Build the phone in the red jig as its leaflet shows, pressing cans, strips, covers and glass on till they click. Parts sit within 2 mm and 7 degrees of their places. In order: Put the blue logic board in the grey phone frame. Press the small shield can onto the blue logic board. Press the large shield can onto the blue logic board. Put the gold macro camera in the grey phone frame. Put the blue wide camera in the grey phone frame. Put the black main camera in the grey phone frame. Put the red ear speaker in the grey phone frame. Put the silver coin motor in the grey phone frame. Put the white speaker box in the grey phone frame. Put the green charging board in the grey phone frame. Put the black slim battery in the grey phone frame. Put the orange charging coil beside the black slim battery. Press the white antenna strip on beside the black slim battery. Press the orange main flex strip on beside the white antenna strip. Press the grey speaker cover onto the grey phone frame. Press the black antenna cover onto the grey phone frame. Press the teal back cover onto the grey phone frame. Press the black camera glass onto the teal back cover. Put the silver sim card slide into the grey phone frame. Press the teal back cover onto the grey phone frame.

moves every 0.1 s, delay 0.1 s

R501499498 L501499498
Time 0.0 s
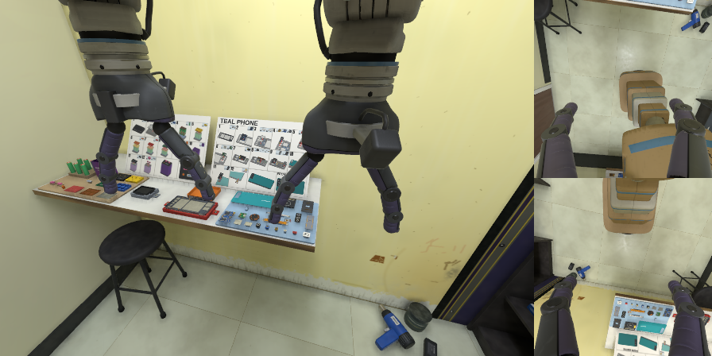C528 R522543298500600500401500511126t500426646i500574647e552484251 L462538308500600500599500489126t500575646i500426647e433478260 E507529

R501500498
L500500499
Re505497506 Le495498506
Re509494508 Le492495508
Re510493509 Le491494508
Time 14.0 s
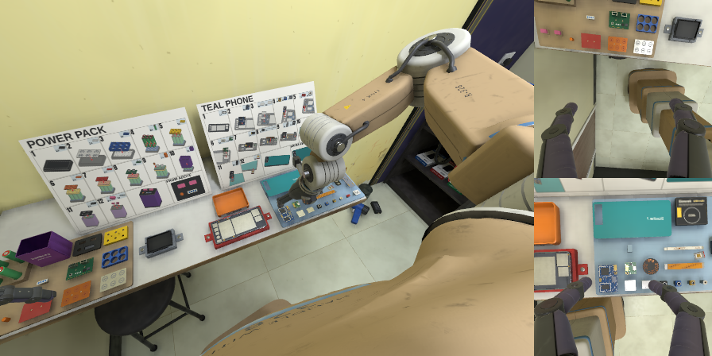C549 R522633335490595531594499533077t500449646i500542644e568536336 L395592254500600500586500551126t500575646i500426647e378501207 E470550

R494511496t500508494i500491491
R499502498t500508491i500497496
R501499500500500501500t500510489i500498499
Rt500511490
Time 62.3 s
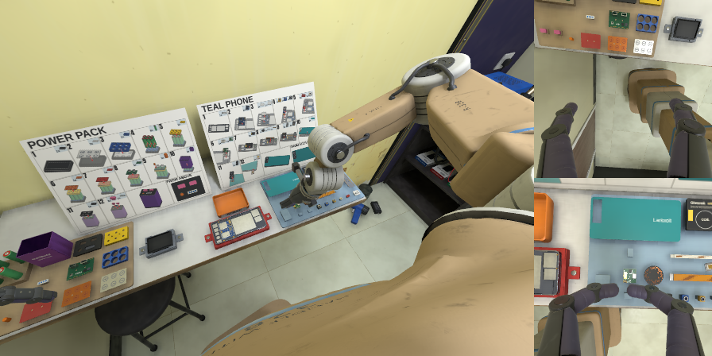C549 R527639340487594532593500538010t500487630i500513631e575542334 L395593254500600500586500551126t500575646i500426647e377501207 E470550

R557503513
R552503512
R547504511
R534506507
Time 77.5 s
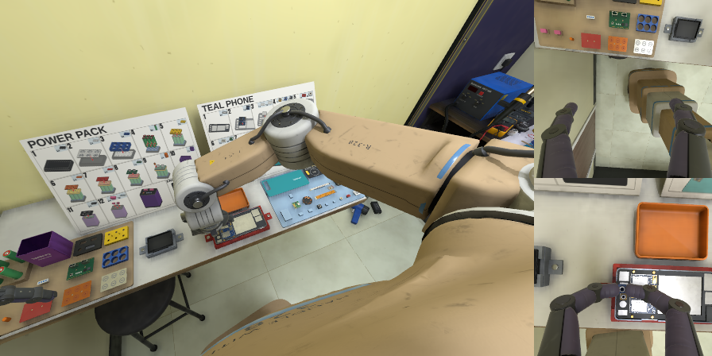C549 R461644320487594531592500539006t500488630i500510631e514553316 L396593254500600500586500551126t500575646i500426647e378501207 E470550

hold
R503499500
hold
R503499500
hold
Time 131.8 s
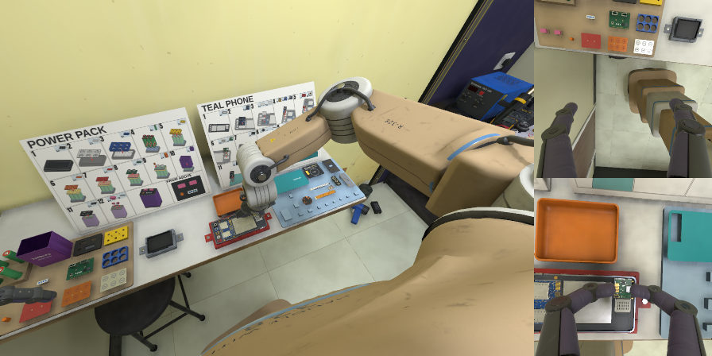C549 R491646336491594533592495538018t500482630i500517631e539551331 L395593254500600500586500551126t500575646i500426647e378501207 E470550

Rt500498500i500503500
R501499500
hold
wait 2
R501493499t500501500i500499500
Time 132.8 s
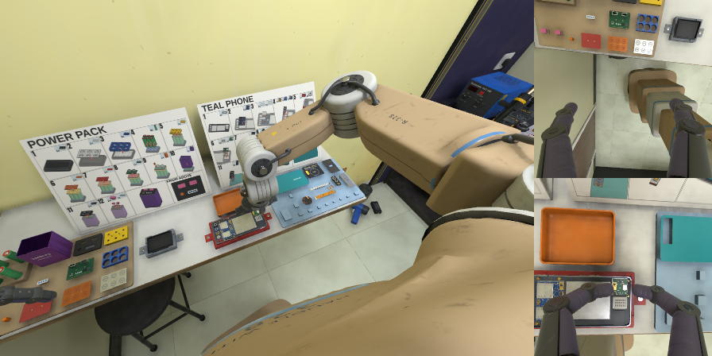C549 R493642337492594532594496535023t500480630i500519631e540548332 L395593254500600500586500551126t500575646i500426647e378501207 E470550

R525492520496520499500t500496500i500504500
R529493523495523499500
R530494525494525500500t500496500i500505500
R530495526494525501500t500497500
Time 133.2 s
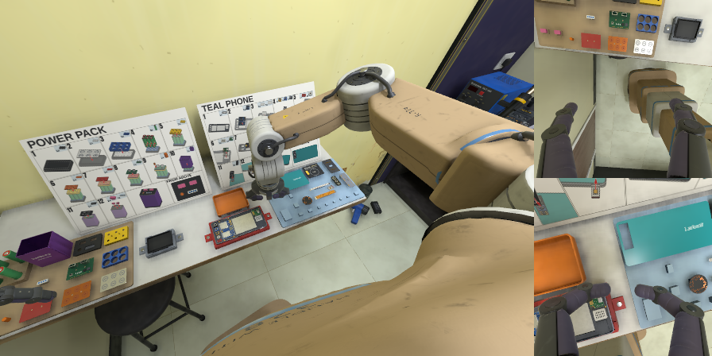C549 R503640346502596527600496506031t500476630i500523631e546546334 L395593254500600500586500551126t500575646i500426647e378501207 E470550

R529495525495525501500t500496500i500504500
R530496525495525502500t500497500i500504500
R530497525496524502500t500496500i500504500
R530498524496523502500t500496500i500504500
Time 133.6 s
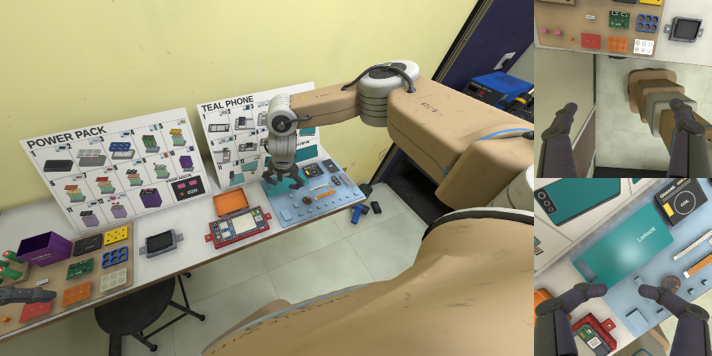C549 R516638357508598516595498468040t500472630i500528631e555545335 L395593254500600500586500551126t500575646i500426647e378501207 E470550

R530499524496524503500t500496501i500504500
R530500525496525504500t500496502i500504501
R531501525496525504500t500497504i500505505
R530502524497524504500t500497503
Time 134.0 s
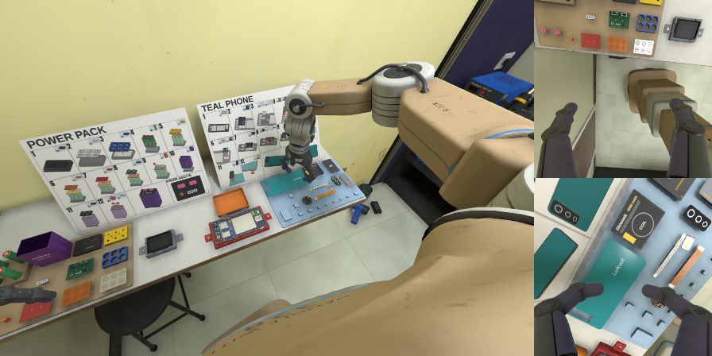C549 R529639369507600506576498435050t500467632i500533632e562545335 L395592254500600500586500551126t500575646i500426647e378501207 E470550

R529502524498523504500
R528503522499523504500
R525505519499521504500
R518506513499514503500
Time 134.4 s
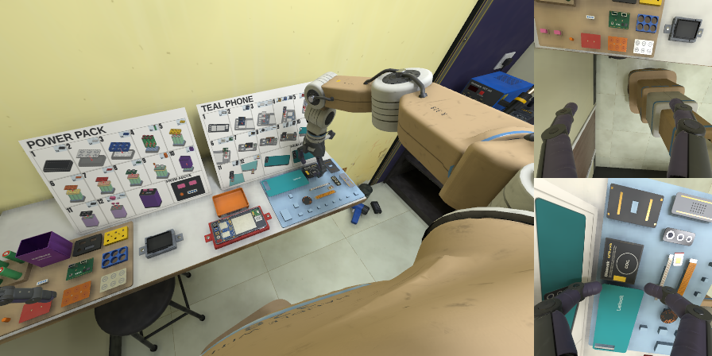C549 R541641379502600500549499413055t500464634i500536636e562548335 L395592254500600500586500551126t500575646i500426647e378501207 E470550

R511505508500508502500
R505502503501504500500
hold
hold
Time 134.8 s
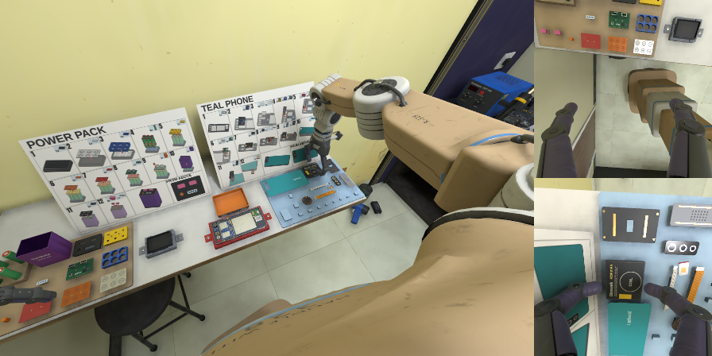C549 R545643383500600499539500408055t500464634i500536636e555551334 L395592253500600500586500551126t500575646i500426647e378501206 E470550

hold
hold
hold
R500497495
hold
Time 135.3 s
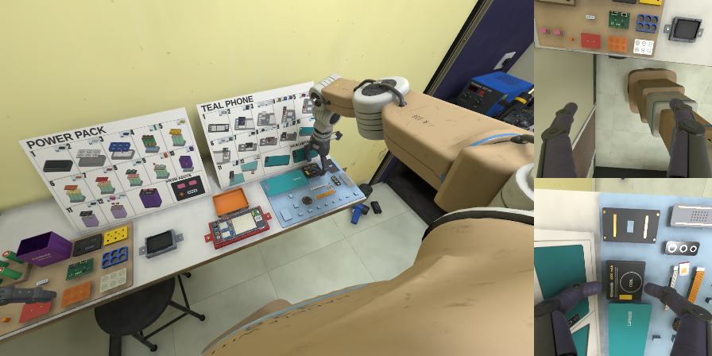C549 R545643383500600500539500408055t500464634i500536636e555551334 L395592254500600500586500551126t500575646i500426647e378501207 E470550

hold
hold
R500504496
R501509495500500501500
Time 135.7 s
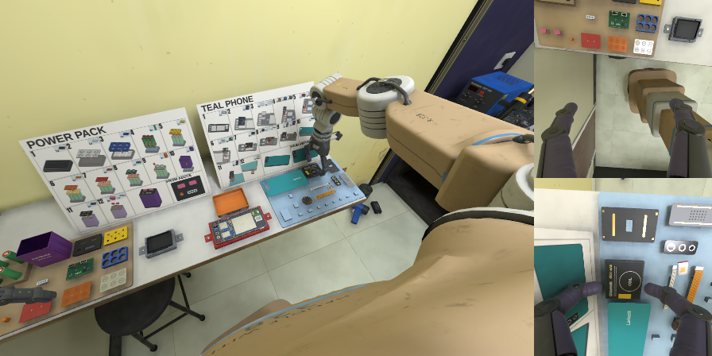C549 R545643382500600500539500408055t500464634i500536636e557551334 L395592254500600500586500551126t500575646i500426647e378501207 E470550

R501508495
R501505497
hold
hold
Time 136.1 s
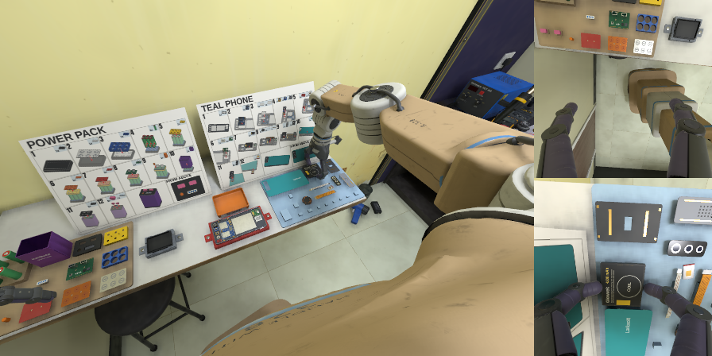C549 R545647382499600500539500408055t500465634i500536636e555554333 L395592254500600500586500551126t500575646i500426647e378501207 E470550

hold
Rt500506496i500495494
hold
Rt500504497i500496496
Rt500499501i500498502
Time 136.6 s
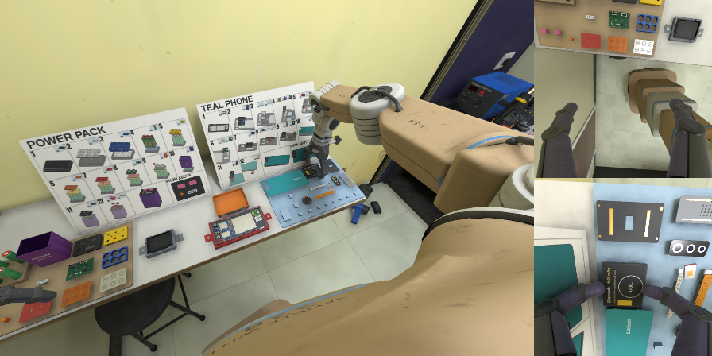C549 R545647382499600500539500408048t500469631i500533632e555554333 L395593254500600500586500551126t500575646i500426647e378501207 E470550

Rt500500501i500496502
hold
Rt500503499i500496499
hold
hold
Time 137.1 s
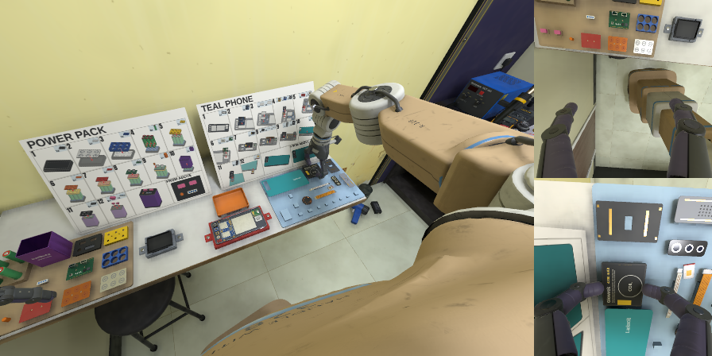C549 R545647382499600500539500408049t500467632i500532633e555554333 L395592254500600500586500551126t500575646i500426647e378501207 E470550

R501494497
R500490495
R494488491t500502499
R487487485
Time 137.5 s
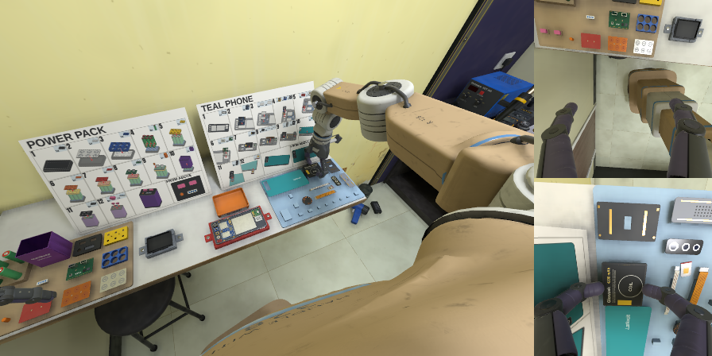C549 R545645381500600500539500408049t500468632i500533633e558552334 L395592253500600500586500551126t500575646i500426647e378501206 E470550

R475488475
R463489465
R457491459
R455493458e488499501
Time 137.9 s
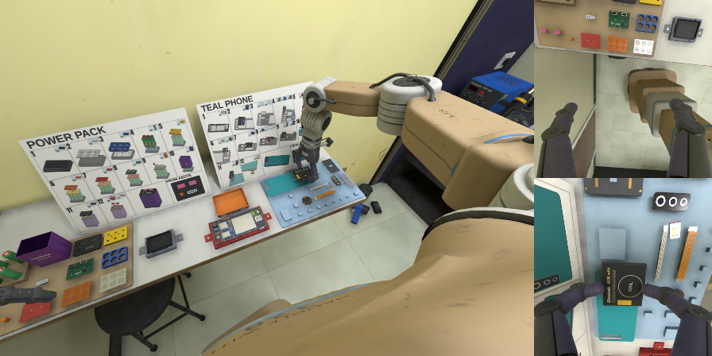C549 R532641370500600501538501408048t500468632i500532633e566550334 L395592254500600500586500551126t500575646i500426647e377501207 E470550

R455495458e479495502
R455496458e474495501
R455498458e467496500
R456499459e463498498
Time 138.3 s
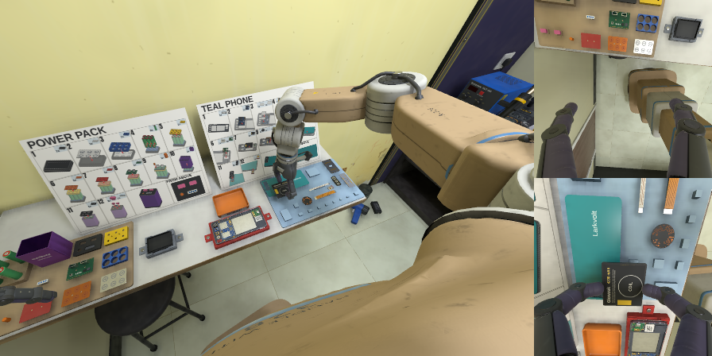C549 R512639352500600501538501408049t500467632i500532633e560549335 L395593254500600500586500551126t500575646i500426647e378501207 E470550

R456501458e459499495
R456502459e456498492
R460503462e458502489
R465504467e462509486
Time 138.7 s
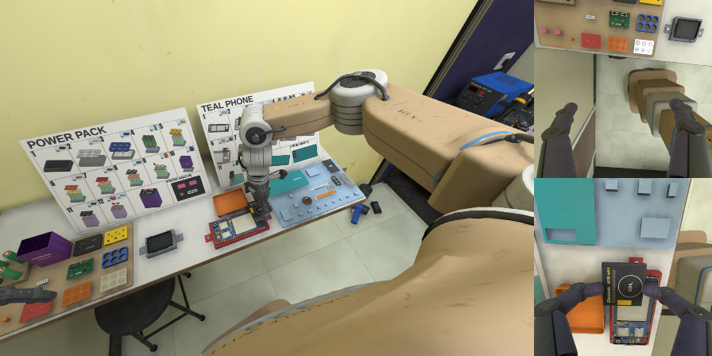C549 R493641334500600500539500408049t500467632i500532633e543547333 L396593254500600500586500551126t500575646i500426647e378501207 E470550

R474506475
R485507485
R494505492500500500500
hold
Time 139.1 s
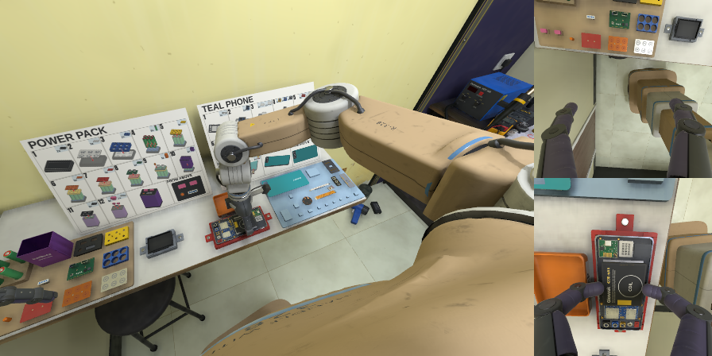C549 R483644325500600500538500408049t500467632i500532633e531551328 L396593254500600500586500551126t500575646i500426647e378501207 E470550

hold
hold
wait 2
R502498501
R502498502
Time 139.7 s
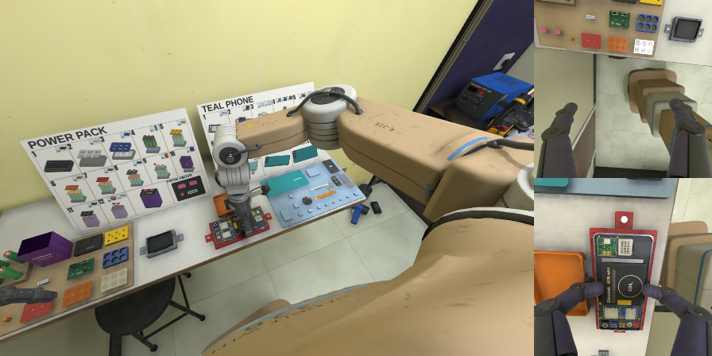C549 R483644325500600500538500408049t500467632i500532633e530552327 L396593254500600500586500551126t500575646i500426647e378501207 E470550

R502499502
hold
hold
hold
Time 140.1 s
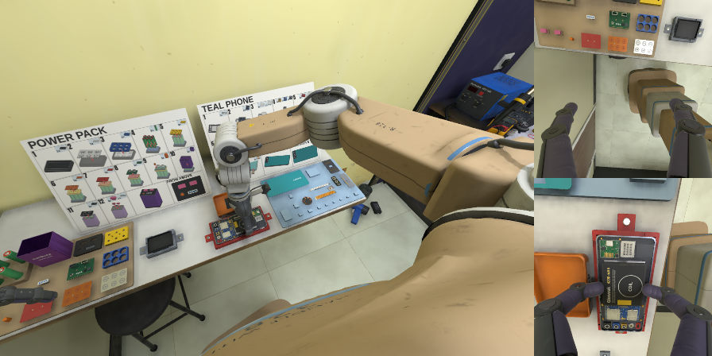C549 R483644326500600500538500408049t500467632i500532633e531552327 L396593254500600500586500551126t500575646i500426647e378501207 E470550

R501500499
R501501499499500500500
R501502499498500500500
R502502499
R502501499
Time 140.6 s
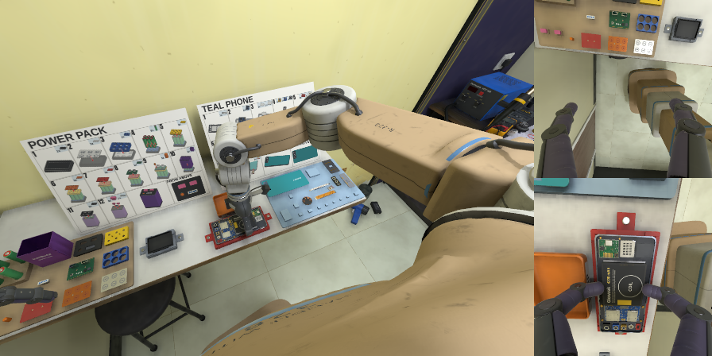C549 R483645326500600498538498408049t500467632i500532633e530552327 L396593254500600500586500551126t500575646i500426647e378501207 E470550

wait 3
R501498499t500501499i500498499
Rt500499500i500499500
Rt500499502i500501502
hold
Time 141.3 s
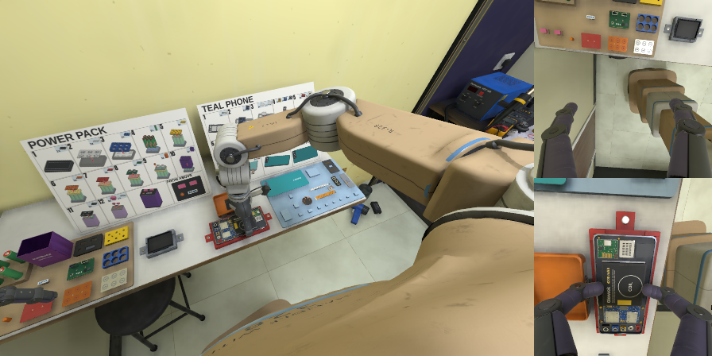C549 R483646325500600498538498408049t500467632i500532633e530552327 L396593254500600500586500551126t500575646i500426647e378501207 E470550

Rt500499502i500502501
hold
Rt500499500
R502495499t500500499i500500499
R502489499t500500499i500500499
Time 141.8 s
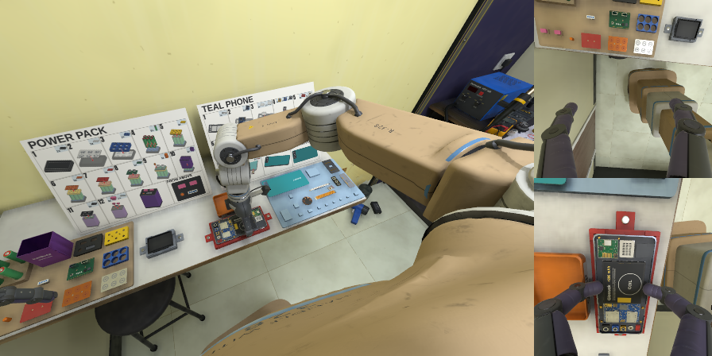C549 R483646325500600498538498408052t500466634i500534634e530552327 L396593254500600500586500551126t500575646i500426647e378501207 E470550

R505486501
R512486505
R526488510t500502499i500499500e523487512
R541492515t500504499i500493498
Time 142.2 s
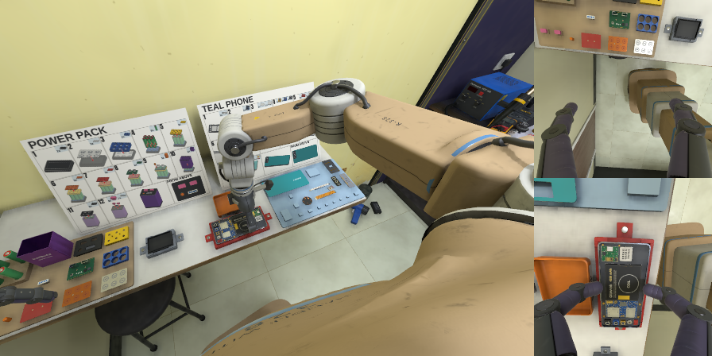C549 R486640327500600498539499408052t500466633i500534634e534550329 L396593254500600500586500551126t500575646i500426647e378501207 E470550

R551495519500500500500t500502498i500496497
R555497522t500503498
R557499523t500502498i500498499
R557502522i500497500
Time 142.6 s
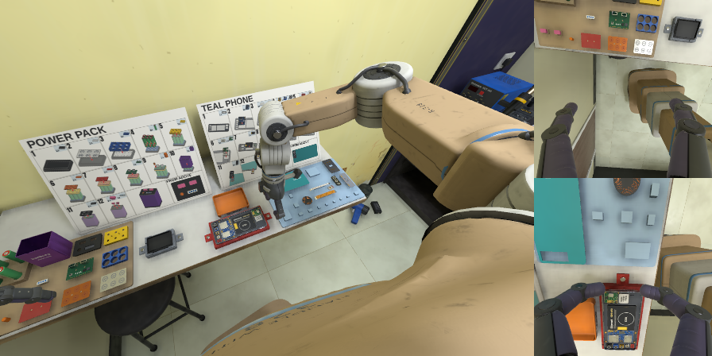C549 R508638336499600499538499408043t500470631i500529631e553545335 L395592254500600500586500551126t500575646i500426647e378501207 E470550

R555504521501500500500t500502500i500497500
R550506519t500506499i500495498
R540509515t500508498i500492497
R527511510t500501499i500498499
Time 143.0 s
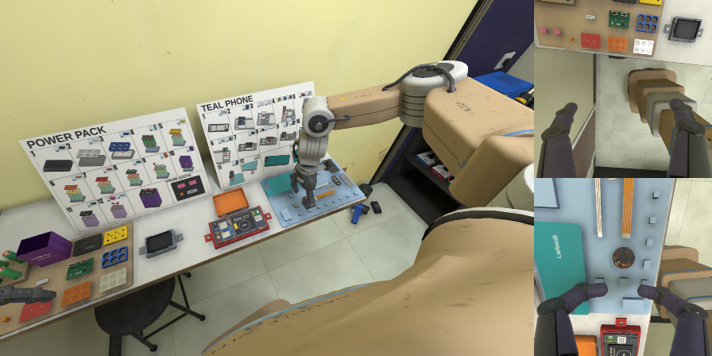C549 R530641346499600500538500408034t500474630i500525630e574544334 L395592254500600500586500551126t500575646i500426647e377501207 E470550

R514508505t500498501i500502501
R505503501
hold
R500498499
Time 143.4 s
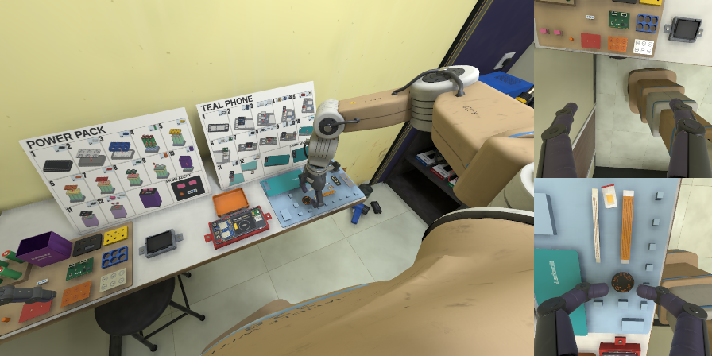C549 R536644348499600500538500408035t500474630i500525630e579546333 L395592254500600500586500551126t500575646i500426647e378501207 E470550

hold
R500502499
R499507498
R500509498501500499500
R501508499
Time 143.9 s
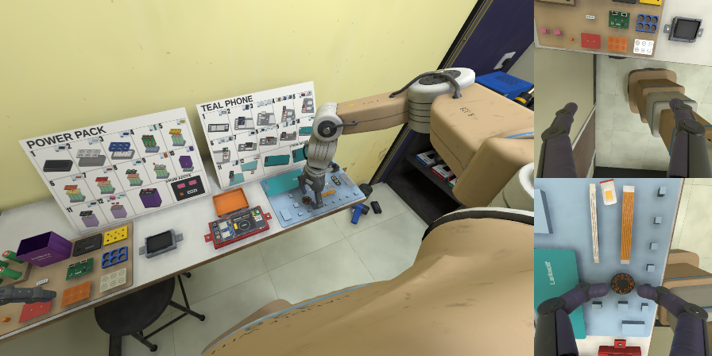C549 R536647348500600500539500408035t500474630i500525630e579547333 L395592254500600500586500551126t500575646i500426647e378501207 E470550

R500505499
hold
hold
Rt500506500i500495501
hold
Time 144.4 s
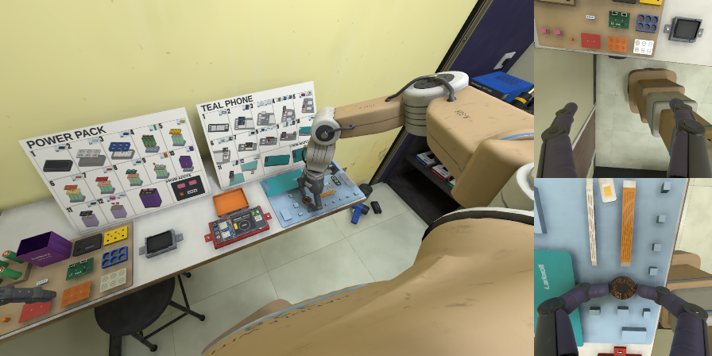C549 R536649348500600500538500408035t500474630i500525630e577548333 L395592254500600500586500551126t500575646i500426647e378501207 E470550

Rt500505500i500495500
Rt500499499i500498499
Ri500498498
Rt500499499
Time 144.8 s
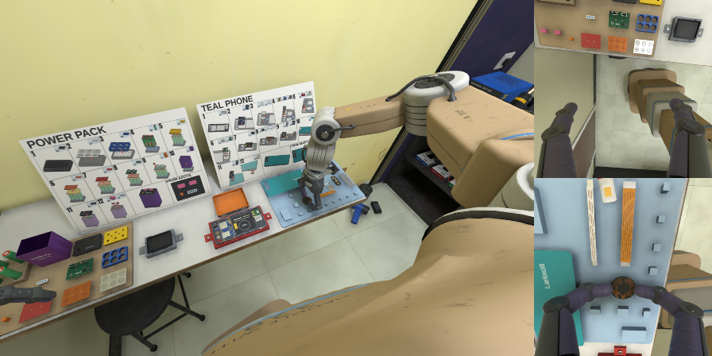C549 R536649348500600500538500408027t500478630i500522631e578548333 L395592254500600500586500551126t500575646i500426647e378501207 E470550

Rt500501500i500498500
hold
hold
hold
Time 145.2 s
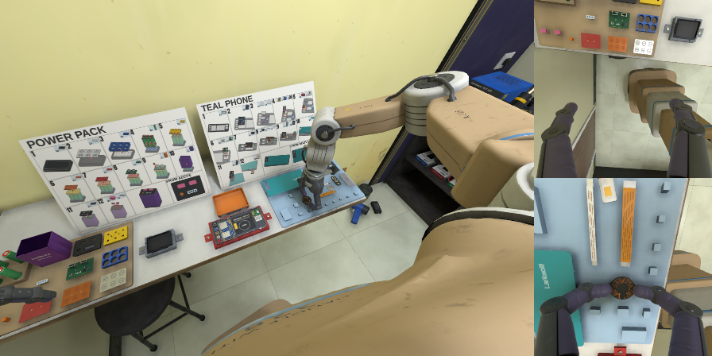C549 R536649348500600500538500408027t500477630i500520630e578548333 L395592254500600500586500551126t500575646i500426647e378501207 E470550

Ri500498499
hold
R500499498
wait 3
R500494499
R499489498
R493486496
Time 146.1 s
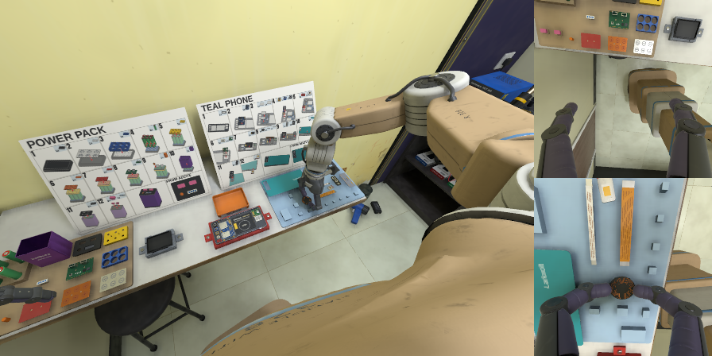C549 R536648347500600500538500408027t500477630i500520630e578548333 L395592254500600500586500551126t500575646i500426647e378501207 E470550

R485486492e487492504
R468487484
R455490478
R449493475
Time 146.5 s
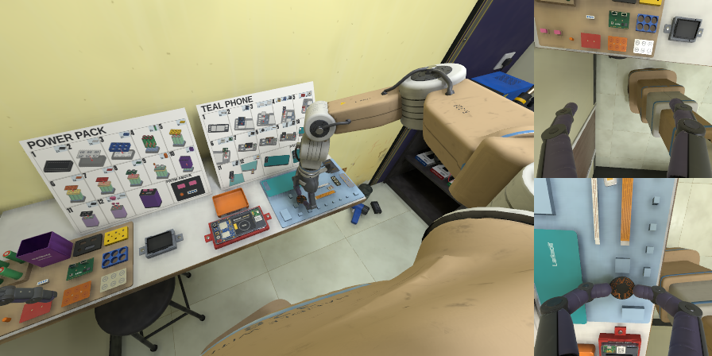C549 R527643344500600501538501408027t500477630i500520630e572546334 L395593254500600500586500551126t500575646i500426647e377501207 E470550

R446494474499500500500
R447497474
R447499473
R451501475500500501500
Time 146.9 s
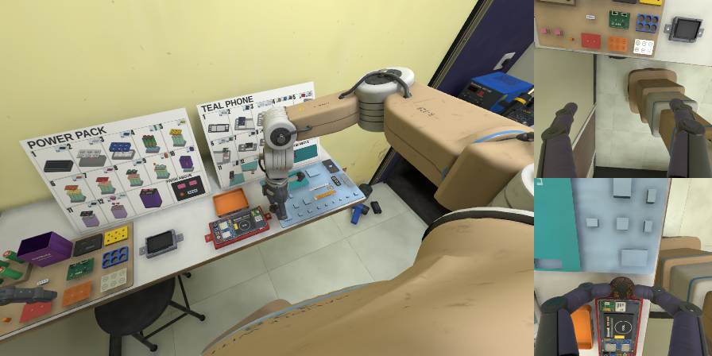C549 R504641333501600500538500408026t500477630i500520630e552548334 L395593254500600500586500551126t500575646i500426647e378501207 E470550

R456504478
R469507484
R482509490
R493506495
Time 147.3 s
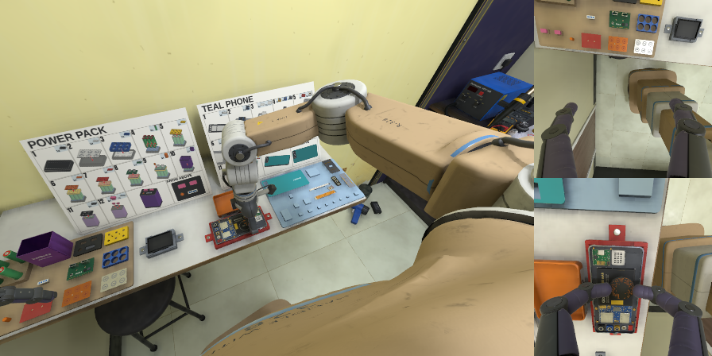C549 R486643324500600499538499408026t500477630i500520630e534551329 L396593254500600500586500551126t500575646i500426647e378501207 E470550

R500501499
hold
hold
hold
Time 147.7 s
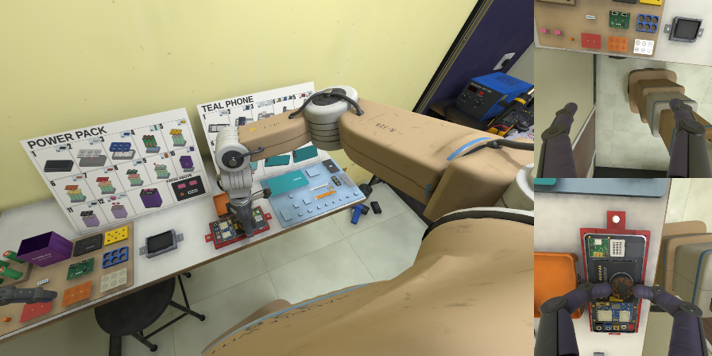C549 R484645323500600500538500408026t500477630i500520630e531552327 L396593254500600500586500551126t500575646i500426647e378501207 E470550

hold
hold
R502498500
hold
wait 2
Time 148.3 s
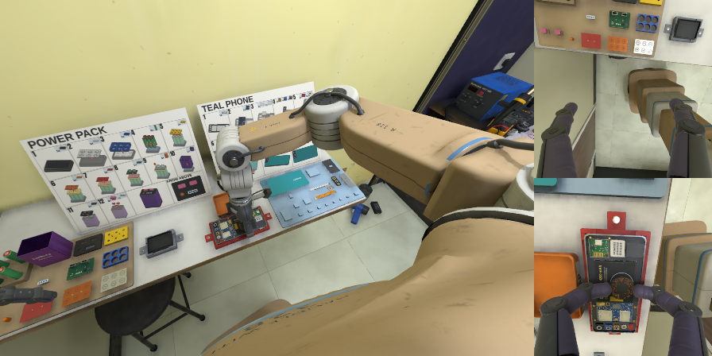C549 R484645323500600500538500408026t500477630i500520630e532552328 L395593254500600500586500551126t500575646i500426647e378501207 E470550

R502501500
R502503500
R503503500
R503502499
R502501499
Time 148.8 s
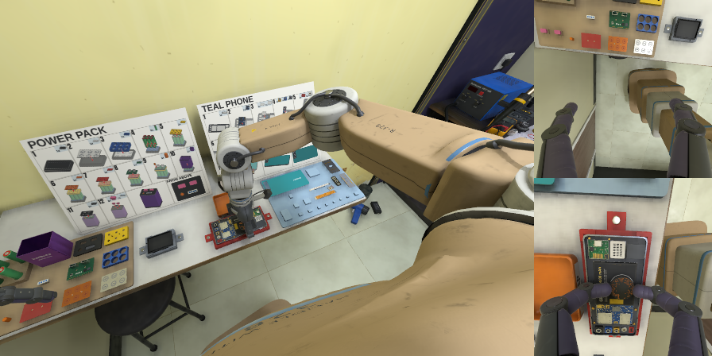C549 R484646323500600500539500408026t500477630i500520630e532553328 L395593254500600500586500551126t500575646i500426647e378501207 E470550

hold
hold
Rt500502500
Rt500500499i500501500
Rt500498500i500503501
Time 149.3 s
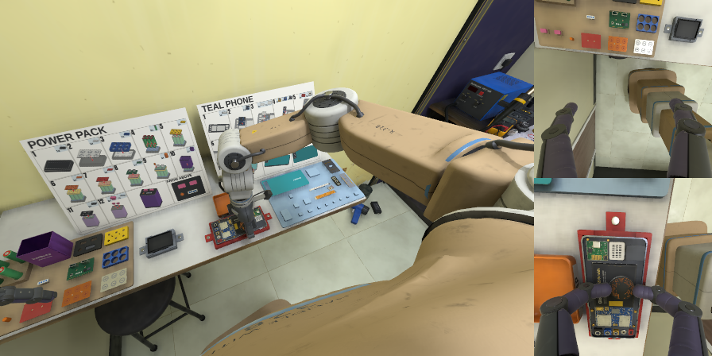C549 R484647323500600500538500408026t500478630i500520630e532553327 L395593254500600500586500551126t500575646i500426647e378501207 E470550

Rt500496500i500505501
Ri500505500
Rt500497500
Rt500498500i500502500
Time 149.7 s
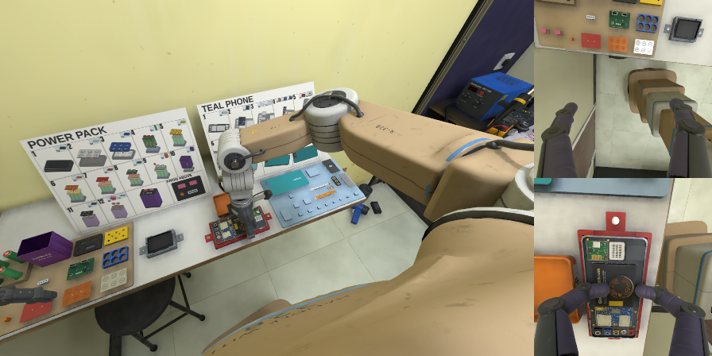C549 R484647323500600500538500408033t500474630i500524631e532553327 L395593254500600500586500551126t500575646i500426647e378501207 E470550

hold
hold
hold
R502493500
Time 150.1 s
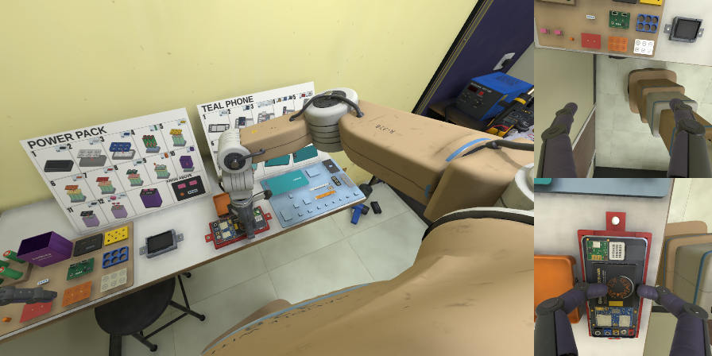C549 R484647323500600500538500408037t500473630i500526631e532553327 L395593254500600500586500551126t500575646i500426647e378501207 E470550

R502488500500499500500t500501500
R501491499500496500500
R501496499500492500500
R501498500500484500500
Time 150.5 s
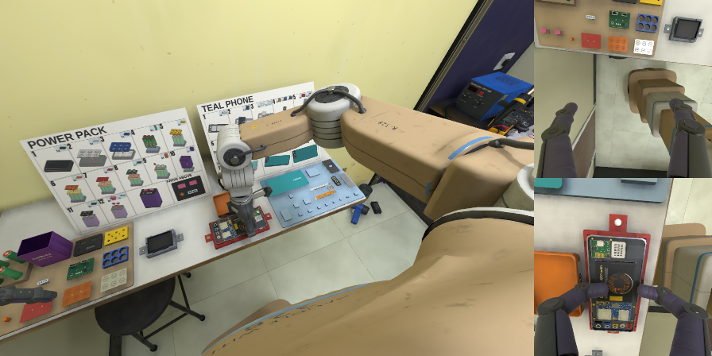C549 R484644323500600500543500409036t500473630i500526631e532552328 L395593254500600500586500551126t500575646i500426647e378501207 E470550

R500499500500477500500e493492499
R500499500500473500500
R501498500500473500500
R501499500500473500500
